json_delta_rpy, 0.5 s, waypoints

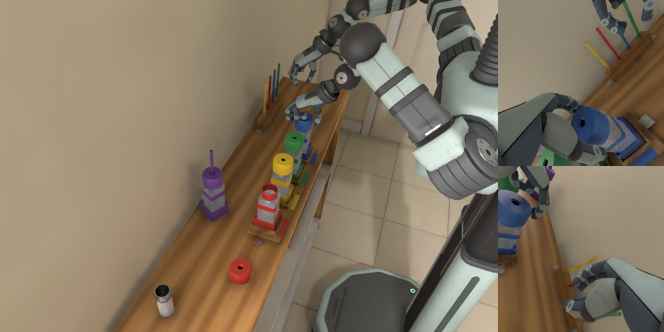R 502 -277 175, 1 0 -100, 86 51 1, 24, tips 13 21 104, 20 58 105, 5 58 105, -8 34 55. L 442 -103 151, 0 0 -100, -100 -6 0, 63, tips 12 -2 105, 20 -77 105, 5 -78 106, -9 -34 55. Base. Camera 245 875 875, 26 -69 -68, -93 -37 2

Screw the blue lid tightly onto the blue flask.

{"right": {"position": {"x": -0.2, "y": -1.3, "z": -0.2}, "rotation": {"roll": 0.1, "pitch": 0.0, "yaw": 0.0}, "grip": 0.29, "thumb": {"thumb_x": -0.1, "thumb_y": 0.5, "thumb_z": 0.0}, "index": {"index_x": 0.1, "index_y": 0.2, "index_z": 0.0}, "middle": {"middle_x": 0.0, "middle_y": 0.1, "middle_z": -0.6}, "ring": {"ring_x": 0.0, "ring_y": -0.8, "ring_z": -0.2}}, "left": {"position": {"x": 0.0, "y": -1.0, "z": -0.4}, "rotation": {"roll": 0.0, "pitch": 0.0, "yaw": -0.1}, "grip": 0.58, "thumb": {"thumb_x": 0.1, "thumb_y": -6.6, "thumb_z": 0.0}, "index": {"index_x": 0.0, "index_y": 8.6, "index_z": 0.0}, "middle": {"middle_x": 0.0, "middle_y": 9.7, "middle_z": 0.0}, "ring": {"ring_x": 0.0, "ring_y": 0.0, "ring_z": 0.1}}, "base": {"forward": 0.0, "left": 0.5, "turn_left": 0.0}}
